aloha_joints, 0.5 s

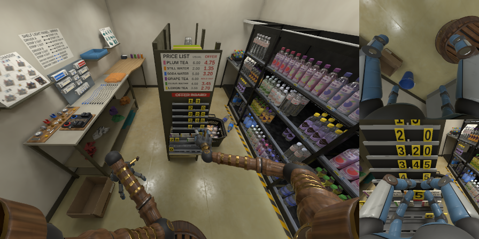R joints 53 58 -122 103 -31 -63 -122, 783 -182 203, 96 -1 -29, -21 -71 -68, 33, tips 0 -24 175, 20 0 173, 5 28 177, -28 -6 176. L joints 101 -25 -65 121 -24 -108 44, 444 354 99, 0 0 -100, 0 -100 0, 195, tips 0 110 179, 110 0 179, 0 -110 179, -110 0 179. Torso joints 544. Base. Head 0 43. Camera 118 -2 974, 73 0 -68, 0 -100 0
[1.757, -0.444, -1.130, 2.115, -0.421, -1.885, 0.765, 1.00, 0.000, 0.110, 0.179, 0.110, 0.000, 0.179, 0.000, -0.110, 0.179, -0.110, 0.000, 0.179, 0.932, 1.014, -2.135, 1.800, -0.539, -1.101, -2.132, 0.17, 0.000, -0.024, 0.175, 0.020, 0.000, 0.173, 0.005, 0.028, 0.177, -0.028, -0.006, 0.176, 0.544, 0.000, 0.000, 0.000, -0.001, 0.749]

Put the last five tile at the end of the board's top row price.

[1.756, -0.444, -1.129, 2.116, -0.421, -1.886, 0.764, 1.00, 0.000, 0.110, 0.179, 0.110, 0.000, 0.179, 0.000, -0.110, 0.179, -0.110, 0.000, 0.179, 0.878, 1.157, -1.987, 1.822, -0.348, -1.066, -2.204, 0.09, 0.000, -0.025, 0.175, 0.020, 0.000, 0.174, 0.000, 0.020, 0.173, -0.020, 0.000, 0.173, 0.544, 0.000, 0.000, 0.000, -0.002, 0.750]
